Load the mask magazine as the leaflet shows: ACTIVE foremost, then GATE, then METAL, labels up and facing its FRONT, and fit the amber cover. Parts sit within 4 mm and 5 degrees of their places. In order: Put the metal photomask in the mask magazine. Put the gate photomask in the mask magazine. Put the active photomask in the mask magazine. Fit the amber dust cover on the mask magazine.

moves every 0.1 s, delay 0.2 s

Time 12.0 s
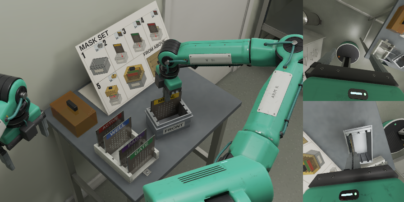C549 R515748471499600499544500410002e602668443 L422694379500600500553500585110e403656289

R502504500
hold
hold
R502505500500500500512
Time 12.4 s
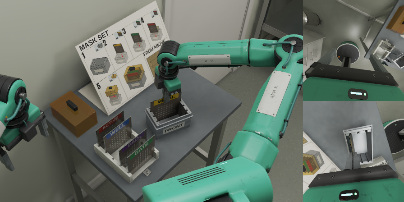C549 R515748470499600499544500410002e601669443 L422694378500600500553500585110e403656289

hold
hold
R500499498
R500495497
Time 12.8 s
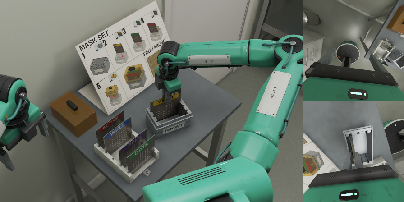C549 R515750471500600499544499410014e601669443 L422694379500600500553500585110e403656289

R500487497
R500478497
R499467493500497500500
R497461485500494500500
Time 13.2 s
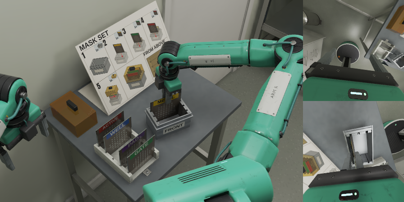C549 R515748471499600499544500410014e601668443 L422694379500600500553500585110e403656289

R491469470501493500500
R485483457501493500514
R482494451500493499500
R481498449500493500500
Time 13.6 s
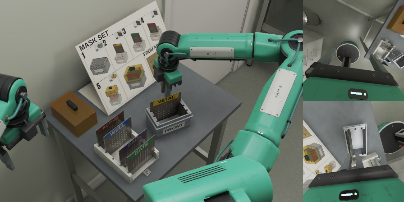C549 R513735465499600500550500414014e602662440 L422694379500600500553500585110e403656289

R480500449500493500500
R481499448499493500500
R481499448499493500500
R481501449500493500500
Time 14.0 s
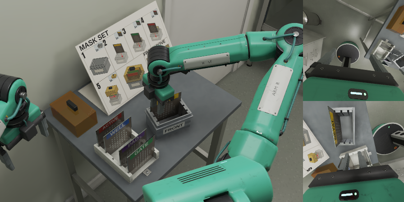C549 R505733444500600501559501419028e596656441 L422694379500600500553500585110e403656289

R481509452500493500500
R483518458500492501500
R489526473499494501500
R495529488499496500500
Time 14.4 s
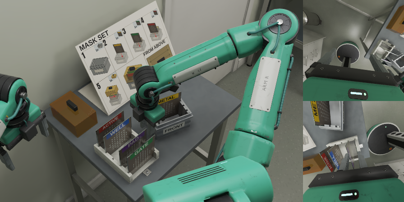C549 R497735423501600501567500426028e581644440 L422694379500600500553500585110e403656289

R499526496
R501519498500499501500
R501510498
hold
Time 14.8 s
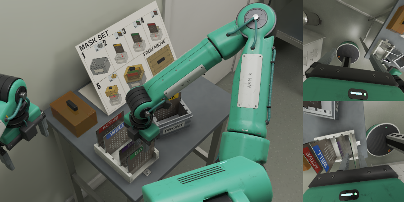C549 R494746416501600500572499431028e569643442 L422694379500600500553500585110e403656289

hold
hold
hold
hold
R500499499
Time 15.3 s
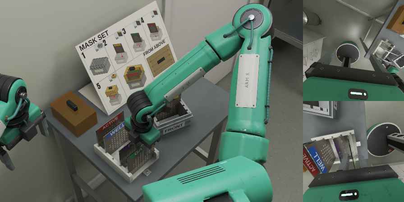C549 R494749416500600500572500431028e568644443 L422694379500600500553500585110e403656289

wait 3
R500499499500500500472
hold
hold
R501499498
R501493498
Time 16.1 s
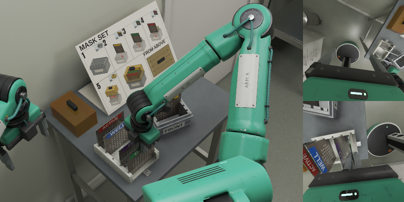C549 R494749416500600500572500431002e568644443 L422694379500600500553500585110e403656289

R501483498
R501471498
R501461498
R502454499500501499500
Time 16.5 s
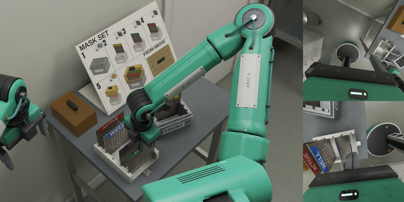C549 R494746416500600500572500431002e570643442 L422694379500600500553500585110e403656289

R502449500501504498500
R505448507501507498500
R509449516501509498500
R515458527501510498500
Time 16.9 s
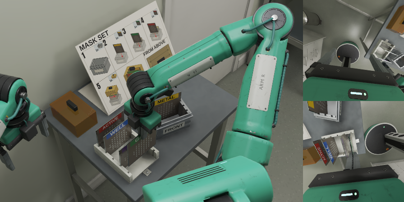C549 R494727416501600501571500429002e578639438 L422694379500600500553500585110e403656289

R520470538502510497500
R523483546502509497500
R524492549502508498500
R524498550502508498500
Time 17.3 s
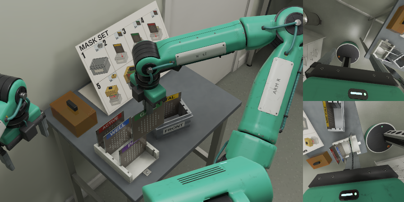C549 R499710427504600502560499420002e590640434 L422694379500600500553500585110e403656289

R525500550502508498500
R524500549502507497500
R523501546502507498500
R517506535502505498500
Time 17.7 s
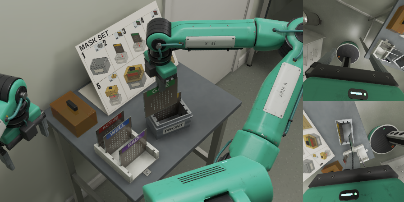C549 R509708449506600503551499414002e599649435 L422694379500600500553500585110e403656289

R510514518502503499500
R504514506
R501507500
hold
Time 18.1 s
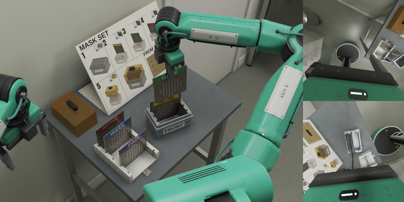C549 R516711464509600504544500410002e602655437 L422694379500600500553500585110e403656289

hold
hold
hold
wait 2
R500507498
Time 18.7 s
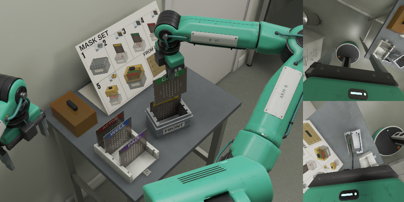C549 R516713464509599505544500410002e602656437 L422694379500600500553500585110e403656289

R500517498500500499500
R501525498
R501528499
R500523498
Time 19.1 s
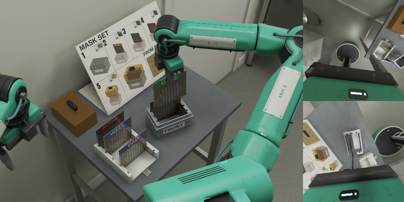C549 R516718464510599504544500410002e602657438 L422694379500600500553500585110e403656289

R500516498
R499510498
R499507498
R498506497
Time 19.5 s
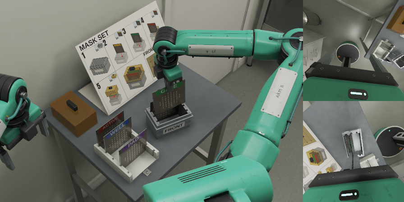C549 R516728464510599504544500410002e601661440 L422694379500600500553500585110e403656289

R497505497
R498506497
R501508498500500501500
R504515500498500504500
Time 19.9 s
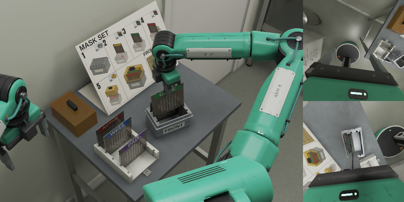C549 R515731463510599505544500410002e600662441 L422694379500600500553500585110e403656289

R506522502497500507500
R506527502497500507500
R505527501498500506500
R504521500499500503500
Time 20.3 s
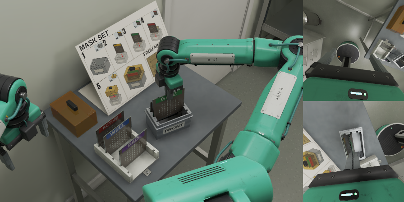C549 R517739464504600502544500410002e604668441 L422694379500600500553500585110e403656289

R502514499
R501508499
R500504499
hold
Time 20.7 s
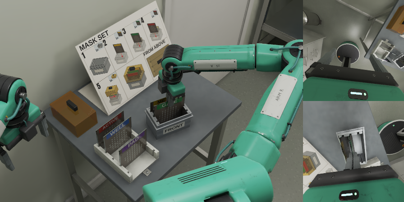C549 R518748465500600500544500410002e606672441 L422694379500600500553500585110e403656289

hold
R501499499
hold
R501499499500500500512
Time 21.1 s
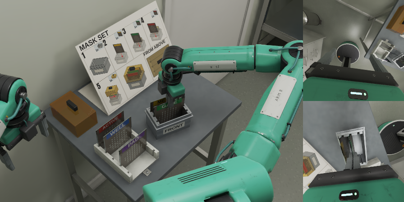C549 R518749465500600500544500410002e606673441 L422694379500600500553500585110e403656289

hold
hold
hold
R501497498
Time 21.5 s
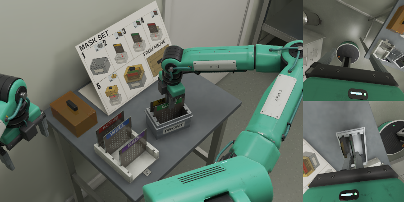C549 R518749465500600500544499410014e606673441 L422694379500600500553500585110e403656289

R501489498
R500480498
R495468496501497500500e497495500
R489463493500494500500e494498503
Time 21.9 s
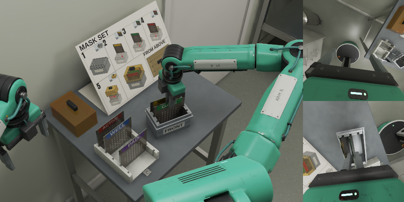C549 R518746465500600500544499410014e606672441 L422694379500600500553500585110e403656289

R481472490500494500500e486502509
R474485487500495500500e477489510
R470493486500495500514e469472507
R462495482500494500500
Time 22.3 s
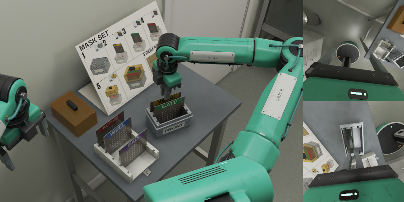C549 R512734462500600500551500414014e604670442 L422694379500600500553500585110e403656289

R456497479500493500500
R452498478500493501500
R451499478500493501500
R452499478500493501500
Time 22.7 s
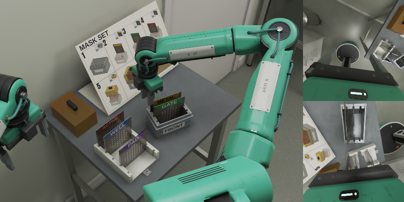C549 R495733455502600500558499419028e587656444 L422694379500600500553500585110e403656289

R453501478500493501500
R456509480500493501500
R462518483500493501500
R476525489500494501500
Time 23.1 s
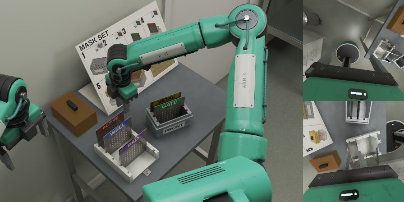C549 R475734446501600500566499425028e565645444 L422694379500600500553500585110e403656289

R490528495500495501500
R499525498
R501518499
R500509499
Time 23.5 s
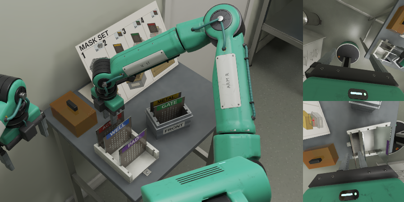C549 R466745442501600500572499431028e550645445 L422694379500600500553500585110e403656289

hold
hold
hold
hold
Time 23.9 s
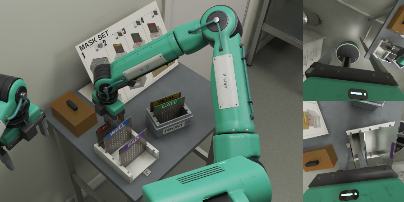C549 R466749442501600500572500431028e548647446 L422694379500600500553500585110e403656289

hold
hold
R501500499500500500492
R501502499500500500472
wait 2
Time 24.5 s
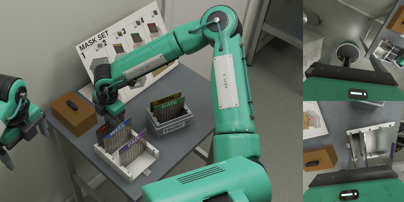C549 R466749442500600500572500431010e548647446 L422694379500600500553500585110e403656289

hold
R501498499
R501489498
R501477498
R501464498
R502455498500501500500e512490495
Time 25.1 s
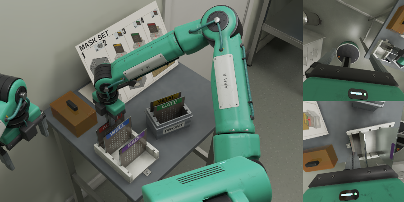C549 R466748443500600500573500431002e549647446 L422694379500600500553500585110e403656289

R503449498501503499500e512487493
R506446500501506499500
R515447503501508498500
R526452506501509498500
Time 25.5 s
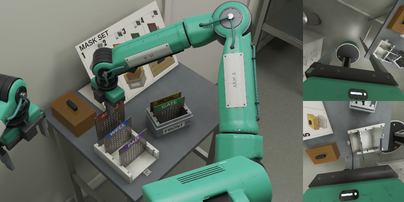C549 R467730442500600500571500430002e555642443 L422694379500600500553500585110e403656289

R539464509502509498500
R549477512502509497500
R555489515502509497500
R556496516501508498500
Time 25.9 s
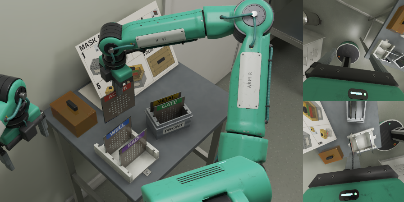C549 R477711446503600502562500421002e568637439 L422694379500600500553500585110e403656289

R556500516501507498500
R556500515501507497500
R554501513502507497500
R548503512502507498500
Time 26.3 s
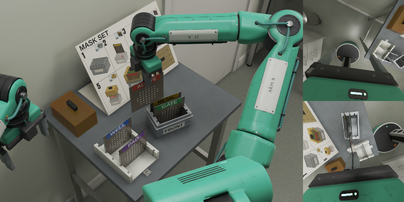C549 R500708453505600503552500415002e590647438 L422694379500600500553500585110e403656289

R531511507
R513516503
R503512500
R501504498500500499500
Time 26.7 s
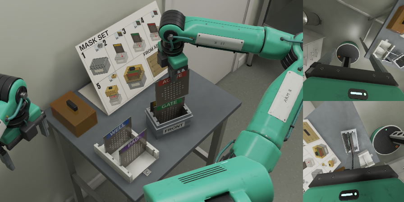C549 R519710458507600504544501410002e606664438 L423694379500600500553500585110e403656289

hold
hold
hold
hold
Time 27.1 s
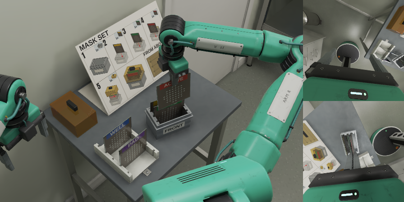C549 R519713458509600504544500410002e606666439 L422694379500600500553500585110e403656289

hold
R500507498
R500517497501501499500e498510505
R500525498e498515506
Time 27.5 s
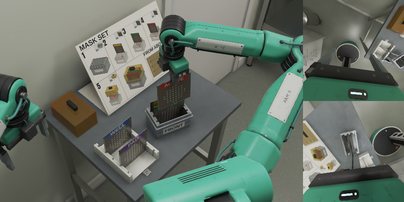C549 R519713458509600504544500410002e606666439 L422694379500600500553500585110e403656289

R500528499e500515505
R500523498
R500516498
R500511497
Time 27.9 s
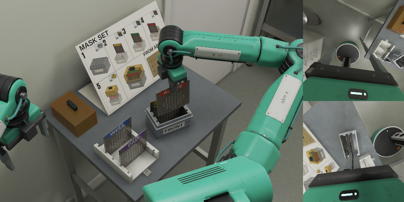C549 R519723458510599505544500410002e606671441 L422694379500600500553500585110e403656289

R499508497
R498506497
R498505498
R499506498
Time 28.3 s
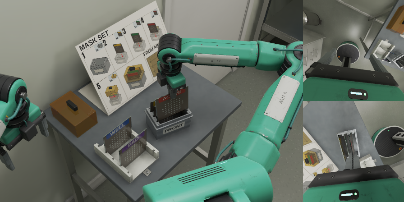C549 R519729458510599505544500410002e606674441 L422694379500600500553500585110e403656289

R500509499500500501500
R503515500498500504500e505502497
R506521501497500507500
R507526501497500507500
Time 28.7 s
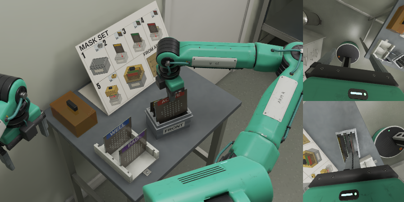C549 R518733458510599505544500410002e605675442 L422694379500600500553500585110e403656289

R506527501498500505500
R503522501499500503500
R502515500
R501509499
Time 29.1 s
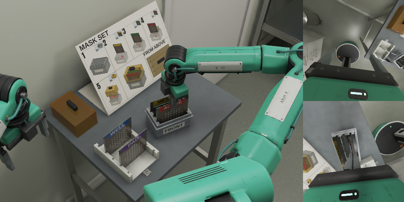C549 R521744458501600500544500410002e610672438 L422694379500600500553500585110e403656289

R501504499
hold
hold
hold
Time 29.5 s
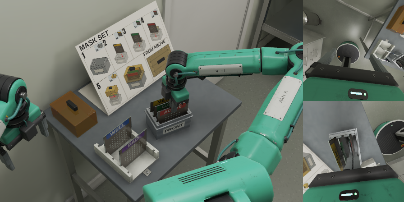C549 R521749459500600500544500410002e610672438 L422694379500600500553500585110e403656289

R500501499500500499512
hold
hold
hold
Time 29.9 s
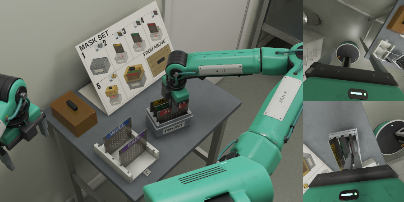C549 R521749459500600499544499410014e610672439 L422694379500600500553500585110e403656289

R501498498e500507502
Re503514502
Re504522503
Re503522503
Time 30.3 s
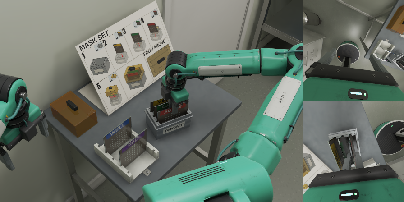C549 R521749459500600500544500410014e610673439 L422694379500600500553500585110e403656289

Re502519503
Re501518503
Re500516503
Re499515503
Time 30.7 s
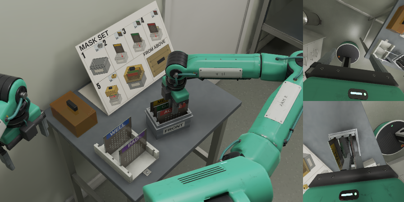C549 R521749459500600500544500410014e611680439 L422694379500600500553500585110e403657289

Re501515502
hold
Re499510502
hold
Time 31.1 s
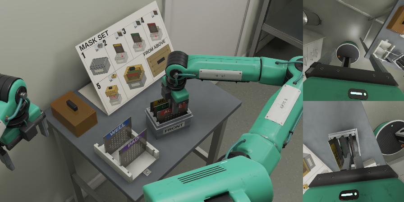C549 R521749459500600500544500410014e612686440 L422694379500600500553500585110e403656289

Re500510502
hold
Re499509502
hold
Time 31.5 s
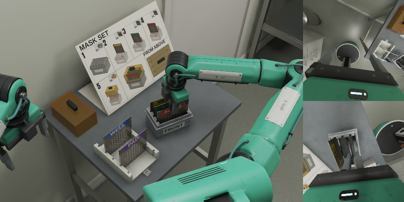C549 R521749459500600500544500410014e612689440 L422694379500600500553500585110e403657289

Re499509501 Le500502502
hold
Re499507501 Le499501502
hold
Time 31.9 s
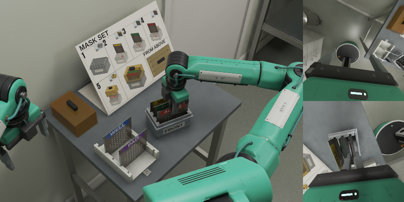C549 R521749459500600500544500410014e612692440 L422694379500600500553500585110e403657289

R500498499e498506501 Le500501502
Re498506502
hold
R501495499e498505501 Le500501502
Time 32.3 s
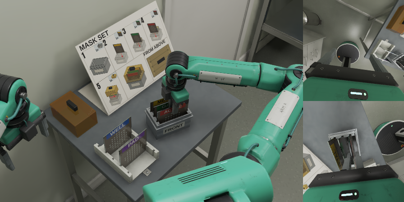C549 R521749459500600500544499410014e612694440 L422694379500600500553500585110e403657289

R501485498
R498475499501503500500
R493469499500509500500
R481469501500514500500
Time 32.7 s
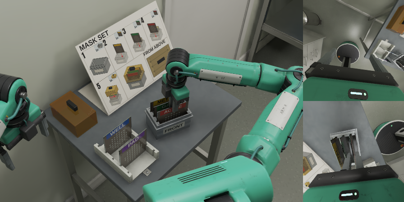C549 R521745459500600500543500410014e612696440 L422694379500600500553500585110e403657289

R465480503500517500500
R453491504500518500500
R447497505500518500500
R446498505500519500500
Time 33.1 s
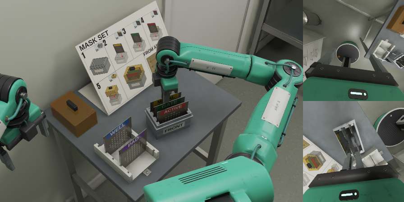C549 R510736460500600500523500403014e603695446 L422694379500600500553500585110e403657289

R446498505501519500500e446492518
R446498505501519501500e446490514
R446498506501518501500e445492511
R446498506501518501500e444495508
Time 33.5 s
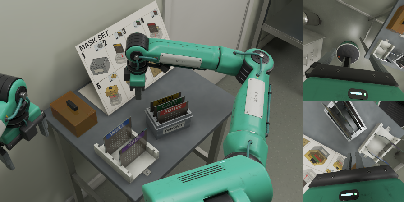C549 R487735463501600499496500400014e581692455 L422694379500600500553500585110e403657289

R445498506500519501500e443495505
R446498505500519501500e445494501
R446498505501518500500 Le502498501
R446498506501518500500
